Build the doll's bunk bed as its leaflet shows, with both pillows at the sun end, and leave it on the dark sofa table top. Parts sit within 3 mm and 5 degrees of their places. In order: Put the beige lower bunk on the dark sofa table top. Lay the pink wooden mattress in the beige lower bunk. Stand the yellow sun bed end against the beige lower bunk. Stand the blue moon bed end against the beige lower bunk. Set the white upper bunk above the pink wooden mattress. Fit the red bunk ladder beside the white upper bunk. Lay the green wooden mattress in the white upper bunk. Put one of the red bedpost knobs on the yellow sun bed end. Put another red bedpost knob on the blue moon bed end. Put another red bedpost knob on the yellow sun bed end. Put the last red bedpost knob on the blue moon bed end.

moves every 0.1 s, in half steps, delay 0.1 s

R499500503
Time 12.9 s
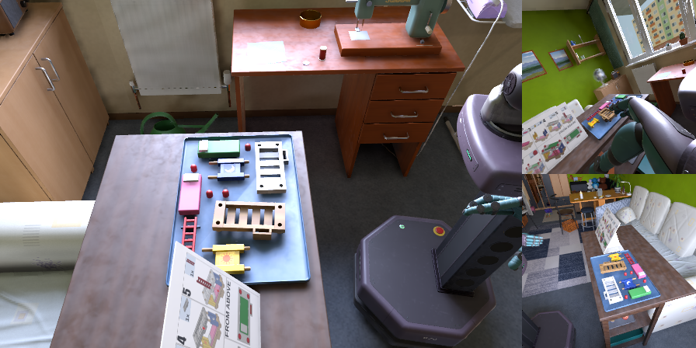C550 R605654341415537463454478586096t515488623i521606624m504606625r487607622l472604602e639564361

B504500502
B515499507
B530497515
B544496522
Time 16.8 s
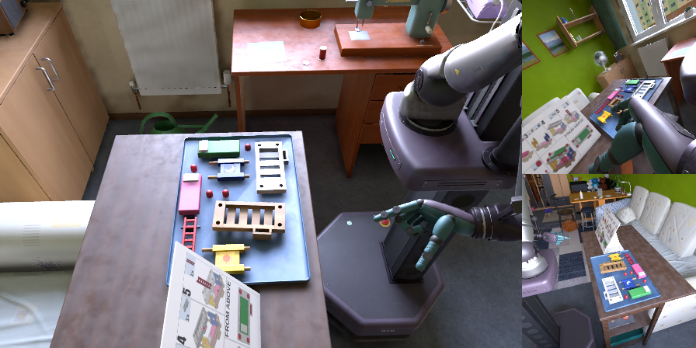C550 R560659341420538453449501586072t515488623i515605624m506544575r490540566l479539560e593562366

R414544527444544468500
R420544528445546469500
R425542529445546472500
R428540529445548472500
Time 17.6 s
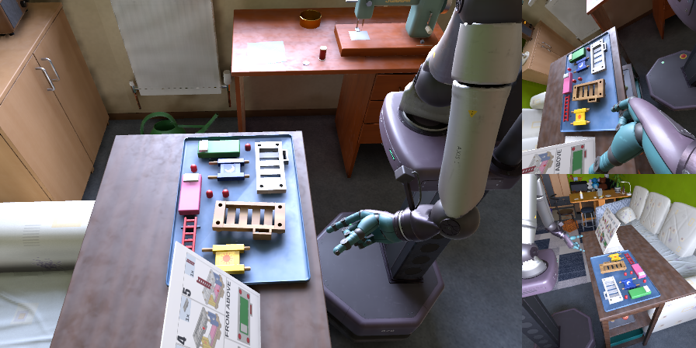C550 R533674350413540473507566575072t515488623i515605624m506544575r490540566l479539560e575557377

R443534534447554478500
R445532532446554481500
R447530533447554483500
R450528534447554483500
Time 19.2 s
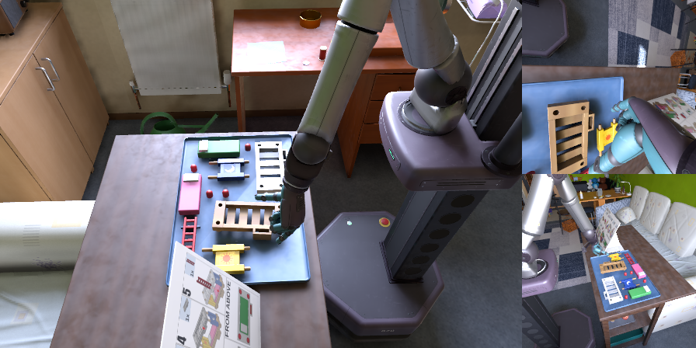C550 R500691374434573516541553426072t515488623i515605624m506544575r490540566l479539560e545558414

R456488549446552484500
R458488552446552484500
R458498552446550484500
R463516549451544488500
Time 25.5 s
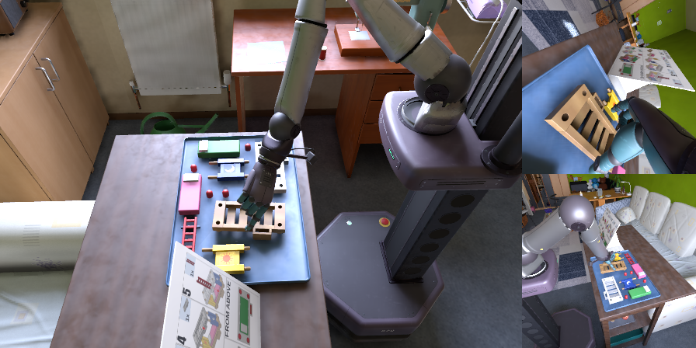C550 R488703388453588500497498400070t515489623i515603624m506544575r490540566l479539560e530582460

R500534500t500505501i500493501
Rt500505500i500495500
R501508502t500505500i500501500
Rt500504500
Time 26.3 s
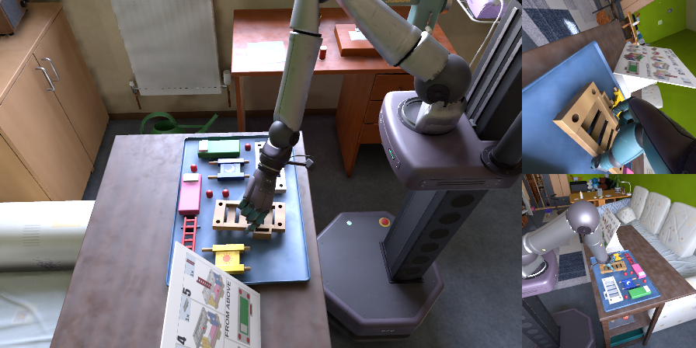C550 R488709387453588500497498400055t515498625i515592626m506544573r490540565l479539559e527587457

Rm500500497r500500497l501501497
R501486502498500501500m500500497r500500497
R501462502m500500497r500500497l501500497
R486440507494508506500m500500497r500500497l500500498
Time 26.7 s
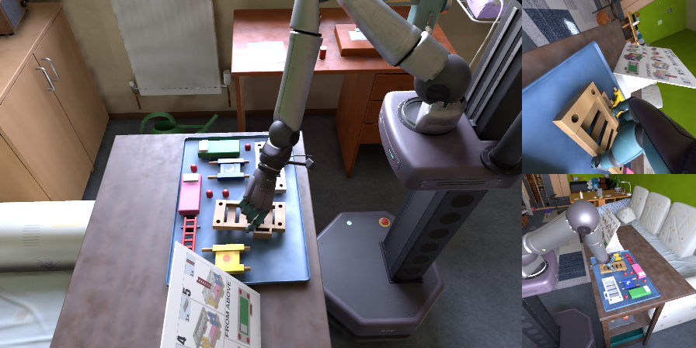C550 R488708387453588500497498400054t515499625i515592626m506544569r490540561l479540555e527586458

R460430520489522512500
R430440533480538521500m500500497r500501497l500501498
R409458544476552528500e499494488
R395476552476558536500m500500497l500501498
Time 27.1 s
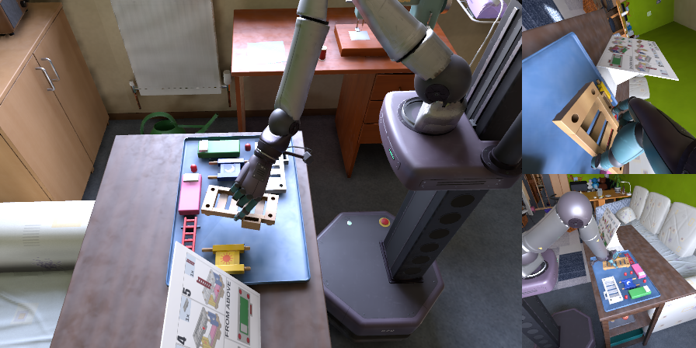C550 R480698391447585500484490402054t515499625i515592626m506544566r490541558l479540553e532580459

R387488554481562539500
R381492556487566535500m500501498r500501499l500501499
R375494558493570526500e457534447
R367492561500572510500e464520433
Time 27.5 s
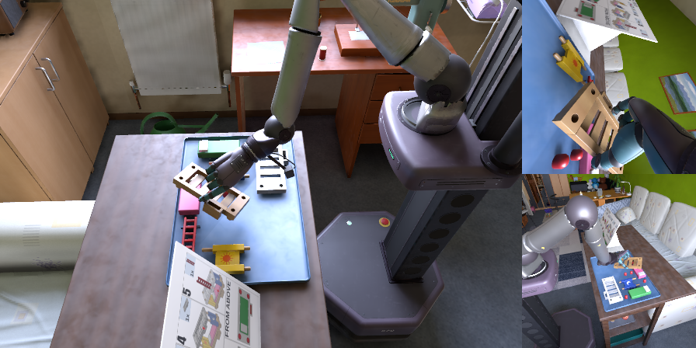C550 R460695400433573513454473415054t515499625i515592626m506544563r490541557l478541551e527584455

R364492560503572493500r499501499e473504417
R370488554501568480500e479492405
R386488546498560472500e487486395
R399486539496552469500e490488381
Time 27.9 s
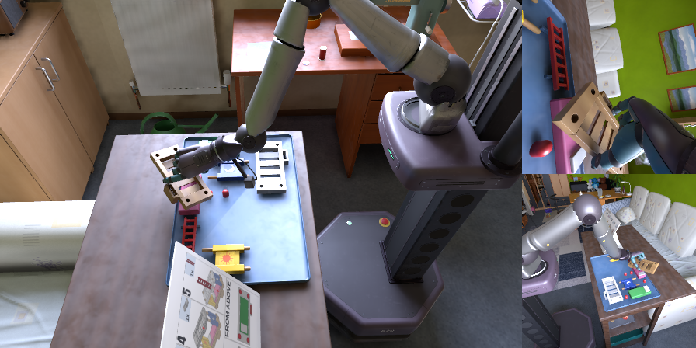C550 R438695412447575539423477440055t515499625i515591626m506545563r490542556l478541551e522586443

R416488530493542471500
R432490521492534477500
R444494516492528481500e490518417
R448496516493526486500e486530447
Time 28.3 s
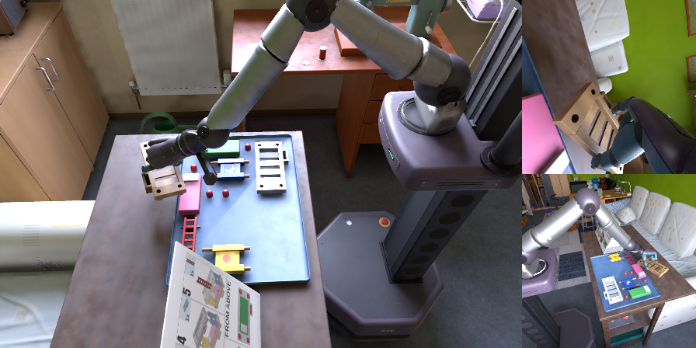C550 R425694418471584546408489462055t515499625i515592626m506545563r490542556l478541551e521585425

R449502517493524486500e478542486
R456526517493522486500e470562520
R465552516494518487500t502530500r500501500e465578531
R479572512e467580520
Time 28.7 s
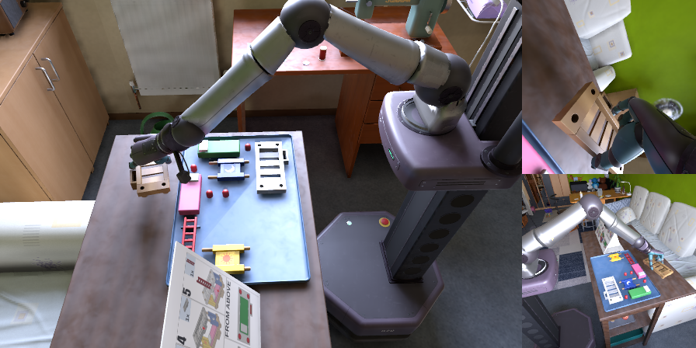C550 R417696420485587546403496475055t515499625i515592626m506545563r490542556l478541551e517591420

R490572507498506497500e475568502
R499560503e482552491
R501544502
R503524501
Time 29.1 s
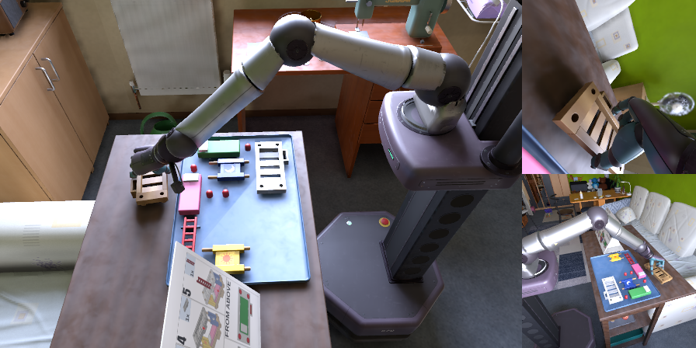C550 R415708421489588546402499479055t516499625i515592626m506545563r490543556l478541551e513602422

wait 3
R503502501t501515501i501485500
R503500501t501500500i501500500
R503498501t500498500i500502500
R503494501t500496500i500504500
R501480502t500493499i500511499m500499503r500499502l500499502
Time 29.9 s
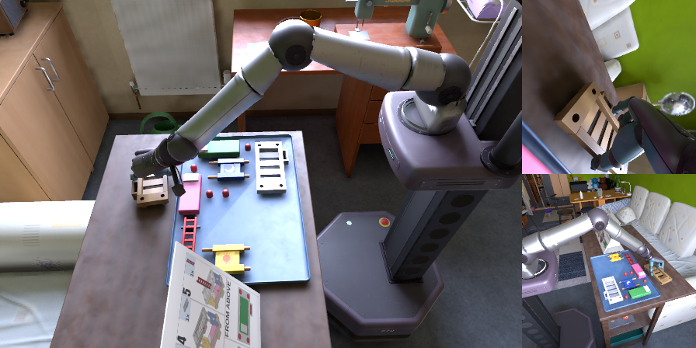C550 R415710421489588546402498479058t515497625i515594625m506545563r490543556l478541551e512604422

R501466502t500493498i500512497m500499506r500500504l501497503
R501458502i500508498r500498506l500498505
R503458501t500497499i500501499m500500506r500499503l500499503
R504472502m500500506r500497504l500500502
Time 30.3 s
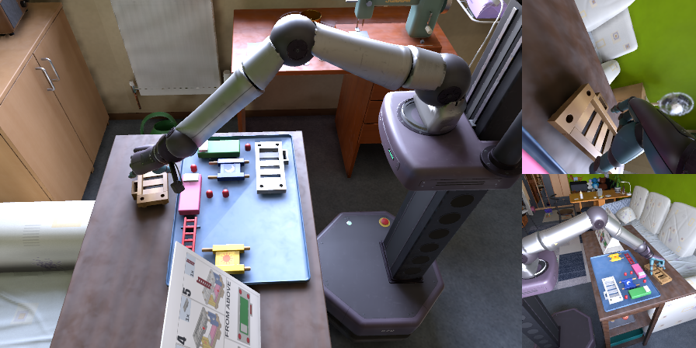C550 R415706421489588546402498479069t515490623i515604624m506544568r490542560l479539554e513601422

Rr500498503l501500502
Rr500499503
R501498502m500500501r500500502l501500502
hold
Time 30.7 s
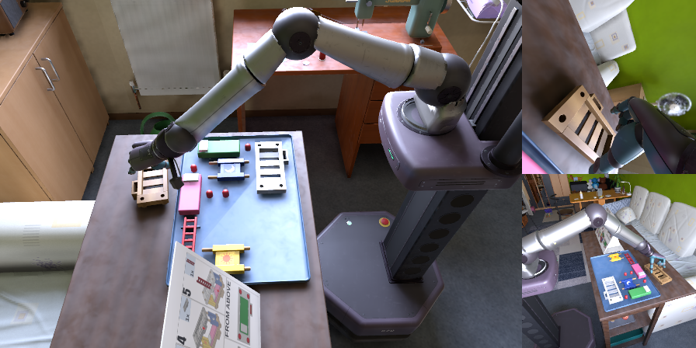C550 R415702421489588546402498479070t515488623i515601625m506544574r490540565l479539558e514599423

Rr500501501l500500502
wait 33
R507478500t500516501i500490500
R517460496500502500500t500517501i500489500
R548456482503506501500t500515501i500490500
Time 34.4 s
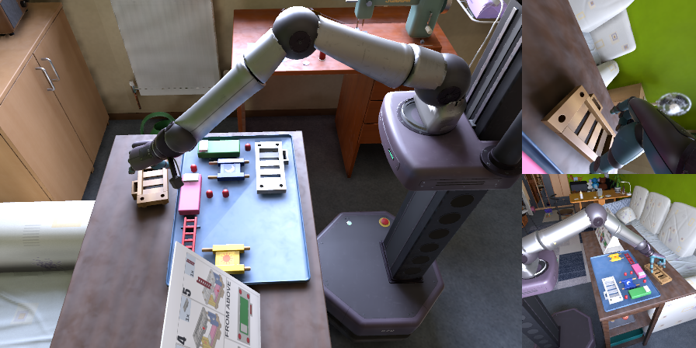C550 R416701421489588546402498479059t515496624i515596626m506543574r490540566l478539560e514599423

R583470466507512500500t500504500i500498500
R608492453510516500500t501516500i501485500m500500498r500500498l501501498
R617504452511518502500t500506500i500496500m501500500r500499500l501500500e534452419
R609514458509518503500t500512500i500490500m500500498r500500498l500500498
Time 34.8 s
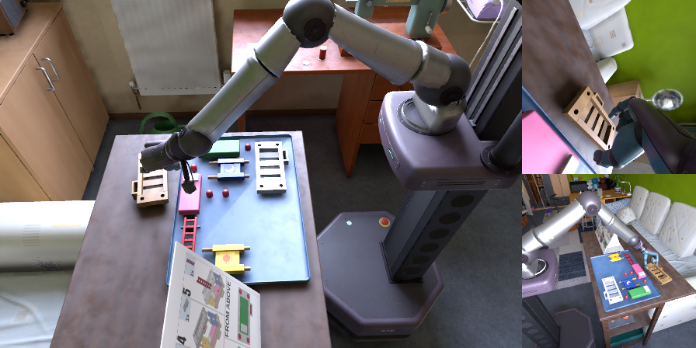C550 R429697416492587549401499486037t516512625i515583626m506544573r490541565l479539559e519589417

R592520465508514502500t499493500i499506500m500500501r500500501l500500501
R564524476506510501500
R538528489
R518520495m500500501
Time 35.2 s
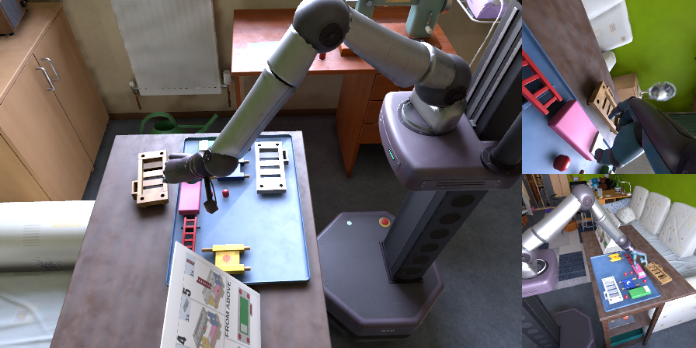C550 R443700410494584553400497493042t515508625i515586626m506543574r490540566l479539559e523584407

hold
R503502501
hold
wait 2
R504516502
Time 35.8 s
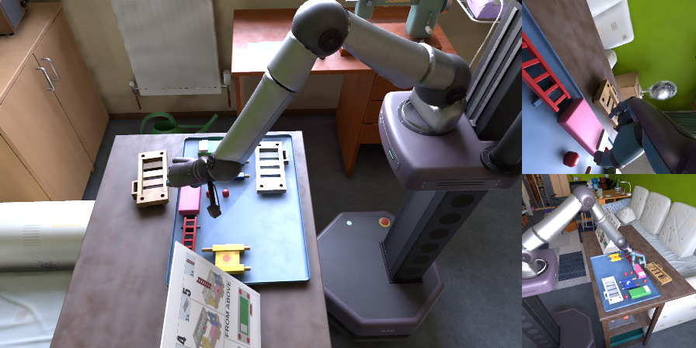C550 R444702409495584554400498494044t515507625i515587626m506543574r490540566l479539559e522586405

R504534502
R504542502
R501534502
R501520502
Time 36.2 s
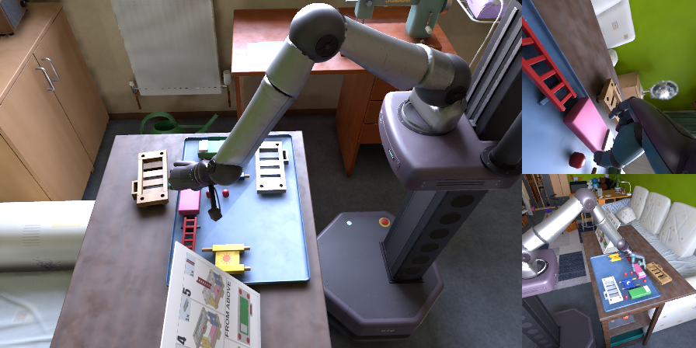C550 R444707409495584554400498494044t515507625i515587626m506543574r490540566l479539559e521589404

hold
hold
hold
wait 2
R502498503
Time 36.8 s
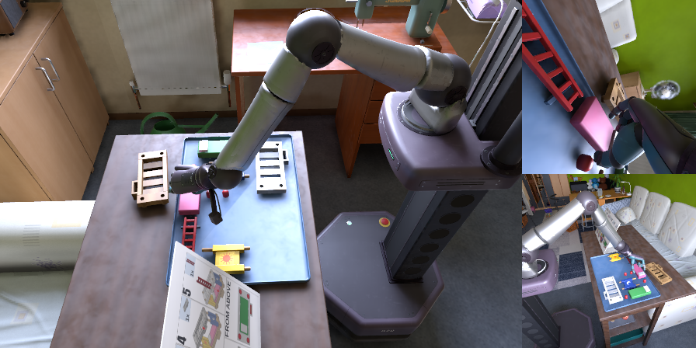C550 R444709409495584554400498494044t515507625i515587626m506543574r490540566l479539559e520591404

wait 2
Rt500504500i500497500
R502500503
Rt500504500
Rt500503500i500497500
R501500502t500503500i500496500
Rt500503500
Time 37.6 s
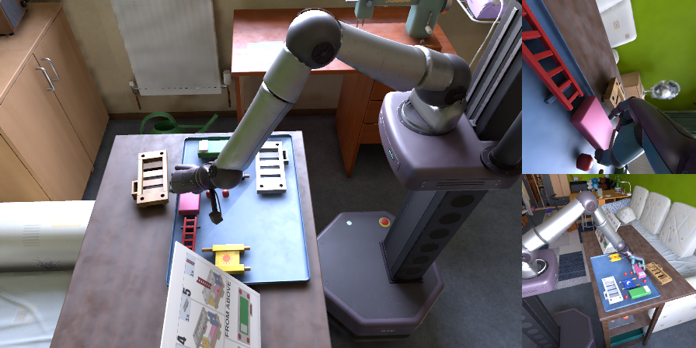C550 R444709410495584554400498494038t515510625i515584626m506543574r490540566l479539559e520591404

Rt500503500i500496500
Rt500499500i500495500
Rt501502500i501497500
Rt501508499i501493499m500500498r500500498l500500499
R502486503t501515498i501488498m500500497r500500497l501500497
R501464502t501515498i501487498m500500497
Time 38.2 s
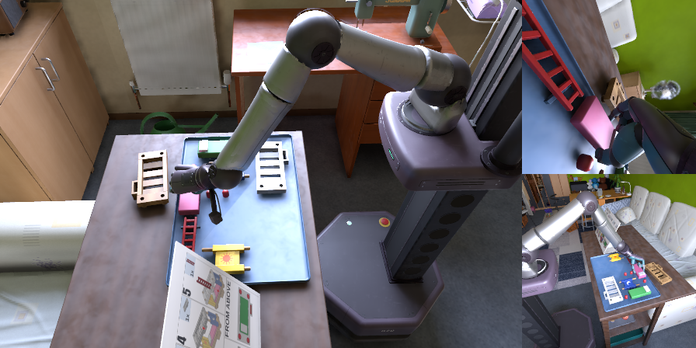C550 R444710410495584554400498494035t515512624i515579626m506543574r490540566l479539559e520591404

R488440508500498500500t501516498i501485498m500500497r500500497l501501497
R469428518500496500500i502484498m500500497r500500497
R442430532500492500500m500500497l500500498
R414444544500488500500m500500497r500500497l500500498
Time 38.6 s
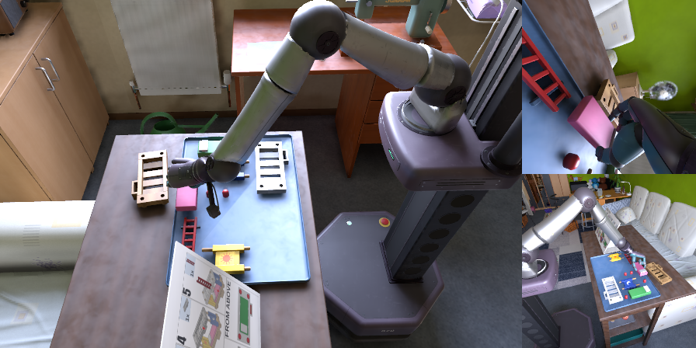C550 R442702411494584554400498493033t515513624i515579625m506544570r490540562l479540556e522586406

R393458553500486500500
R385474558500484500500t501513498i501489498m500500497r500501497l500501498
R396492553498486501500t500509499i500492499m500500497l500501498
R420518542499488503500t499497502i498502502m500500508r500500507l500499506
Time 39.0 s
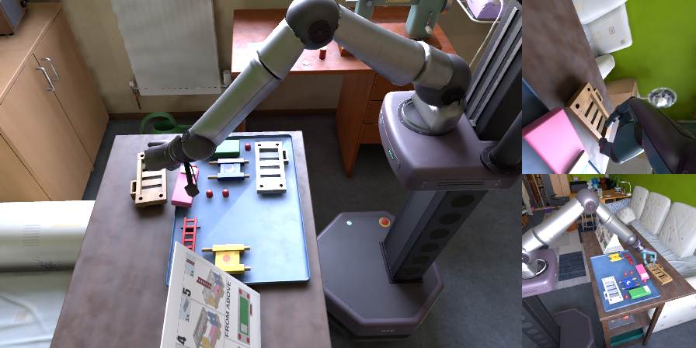C550 R426694418491584554401499485010t516529622i517563623m506544567r490540559l479540553e519588415

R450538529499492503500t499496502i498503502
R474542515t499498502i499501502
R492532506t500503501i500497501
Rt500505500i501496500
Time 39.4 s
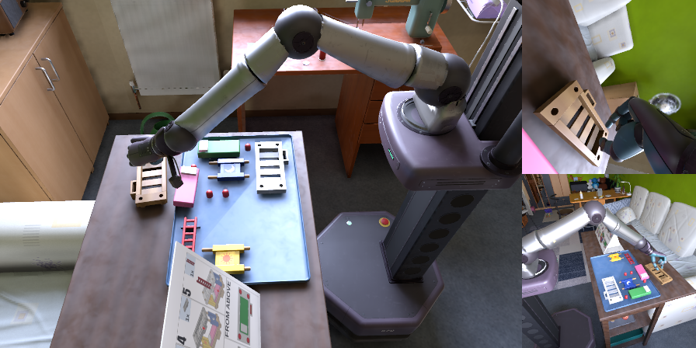C550 R415699424488584553402498480010t515529624i515563625m506543574r490540565l478539559e515597420

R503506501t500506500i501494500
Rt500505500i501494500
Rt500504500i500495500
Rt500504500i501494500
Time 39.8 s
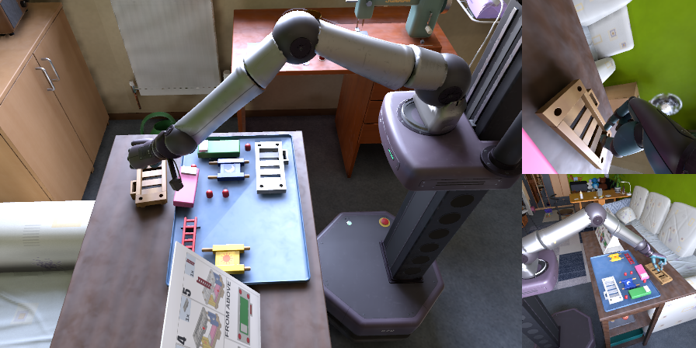C550 R414701424487584553402498480001t515535624i516557626m506544574r490540566l478539559e514599420

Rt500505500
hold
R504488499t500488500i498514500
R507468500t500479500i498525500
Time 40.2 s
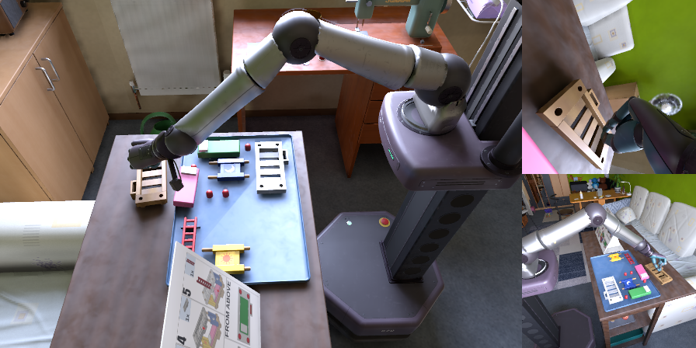C550 R414701424487584553402497480000t515539625i517552626m506544574r490540566l478539559e514599420

R529458490498506504500t500466500i498534500
R563462479495512511500t500473499i500527499
R597482466492518517500t500483499i500515499
R615496459492522520500
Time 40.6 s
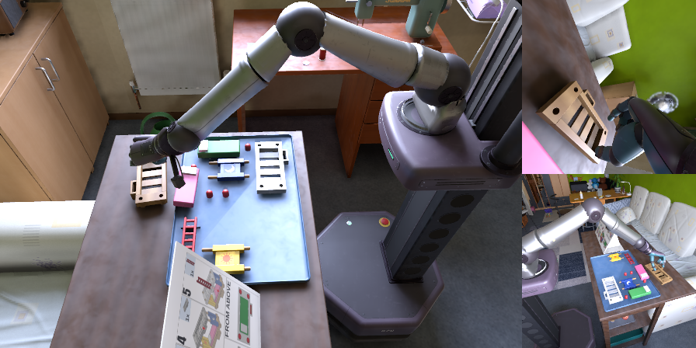C550 R418696423487584552402495483041t515509625i515585626m506544574r490540566l478539559e517593418

R611508461492524520500
R599516467492522517500
R575524476495516513500
R549528486496510508500
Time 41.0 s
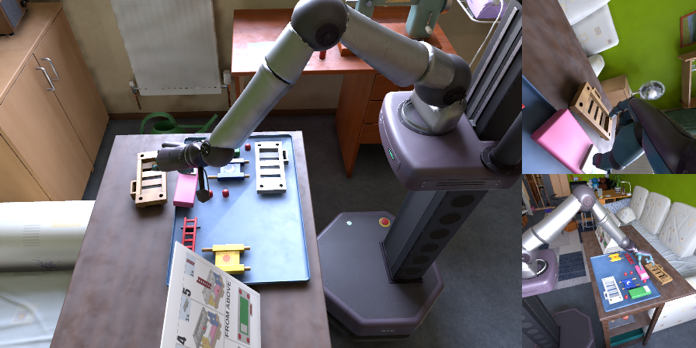C550 R436697415483585550402483495050t515502624i515590626m506544574r490540566l478539559e523584408

R524524493
R511514498
hold
hold
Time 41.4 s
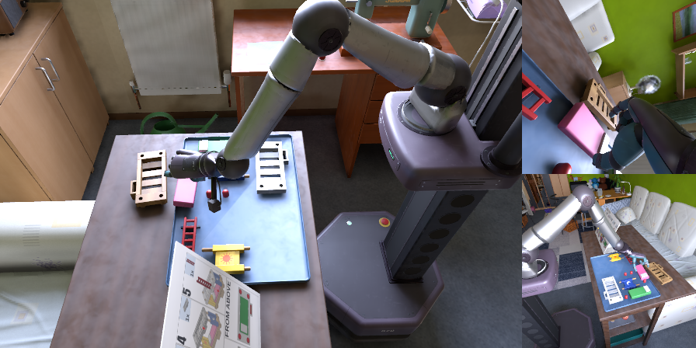C550 R442701413482585549402480500050t515502624i515590626m506544574r490540566l478539559e523585405

hold
hold
R504518502t500505500i500497500
R504534502t500513500i500489500m500500498r500500499l500500499
R504542502t500506500i500496500m500500499r499500500l501500500
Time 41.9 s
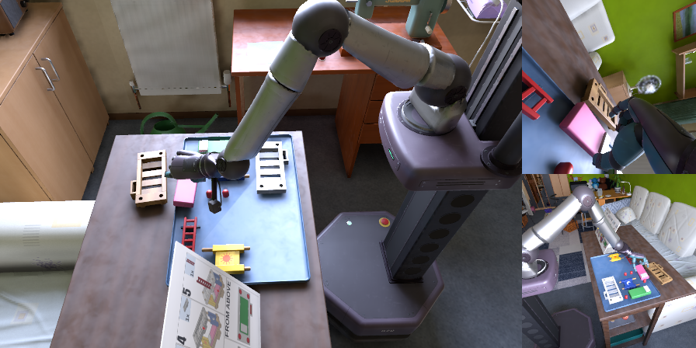C550 R442701413482585549402480500049t515503624i515590626m506544574r490540566l478539559e522586405

R501536502499500503500t500499500i500501500m499500500r500500501
R498522501m500500501r500500501l500500501
R501510502
hold
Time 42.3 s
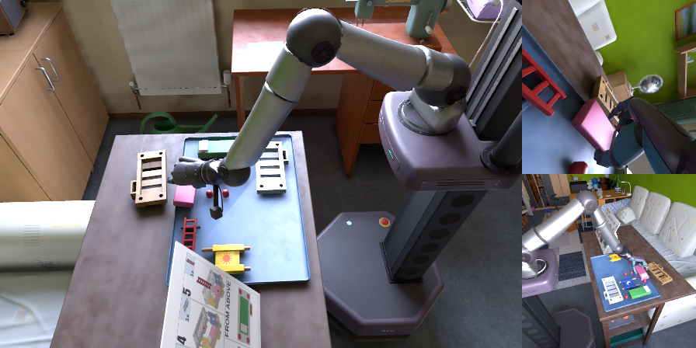C550 R442708413482585549402479500043t515508624i515587626m506544574r490540566l479539559e520591404

hold
R501500502t500506500i500496500
hold
Ri500496500
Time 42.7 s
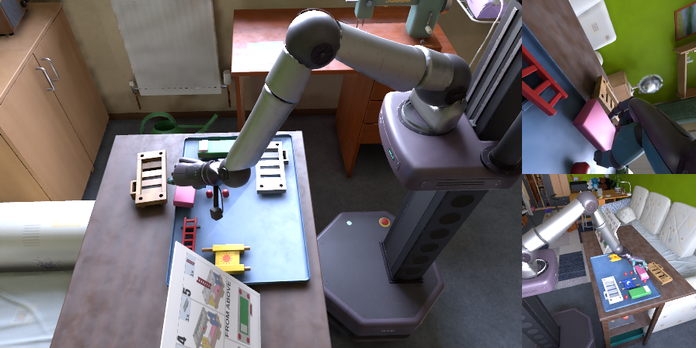C550 R442708413482585549402479500041t515509624i515585626m506544574r490540566l478539560e520591404

Rt500504500i500496500
Ri500495500
Rt500503500
Rt500502500i500498500
Rt500508499i500493499m500500498r500500498l501500498
Rt501513499i501487499m500500497r500500497
Rt501514498i501486498m500500497l501500497
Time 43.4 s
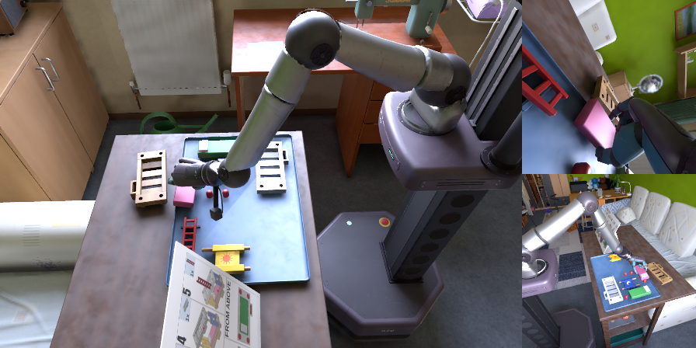C550 R442708413482585549402479500034t515514624i515580625m506544573r490540565l479539559e520591404

R502484503t501515498i502485498m500500497r500500497
R501458502t501516498m500500497r500500497l501500497
R482434510499496496500i501485498m500500497r500500497
R452422518500490490500m500500497r500500497l500500498
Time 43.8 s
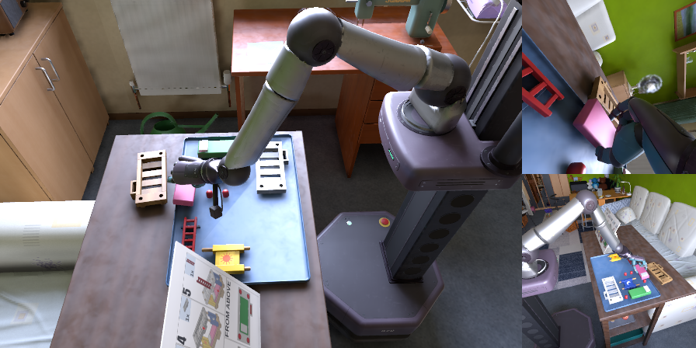C550 R442705413482585549402479500033t515514624i516580625m506544569r490540561l479539555e520590404

R416430530502484484500m500500497r500500497l500500498
R392450537503478479500
R384474540503476479500m500500497r500501498l500501498
R394504536502476482500
